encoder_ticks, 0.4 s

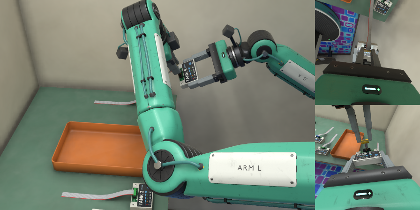R joints 34 4 -35 96 -148 57 -26, 682 92 204, 59 67 -44, 80 -51 30, 74. L joints 60 25 -39 77 79 -98 -88, 698 138 239, -3 -54 -84, 81 -51 30, 21. Torso joints 686. Camera 83 722 788, 59 -50 -63, -64 -77 1
2435,2088,1647,3143,359,2701,1752,74,2726,2329,1610,2920,2951,937,1041,21,686

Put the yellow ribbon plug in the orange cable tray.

2435,2089,1647,3143,360,2701,1752,64,2731,2333,1613,2922,2956,930,1042,0,686
